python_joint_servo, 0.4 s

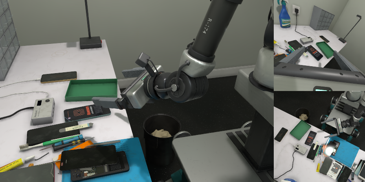R joints -30 36 -13 129 -97 57 -29, 511 -86 162, 53 -75 -39, -74 -64 22, 128. Torso joints 144. Camera 571 559 555, -17 -83 -54, -98 21 0
arm.servo_j([-0.529, 0.632, -0.220, 2.254, -1.691, 0.988, -0.511])
arm.gripper.move(0.128)
torso.move(0.144)

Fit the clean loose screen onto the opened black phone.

arm.servo_j([-0.380, 0.635, -0.146, 2.336, -2.410, 0.763, -0.198])
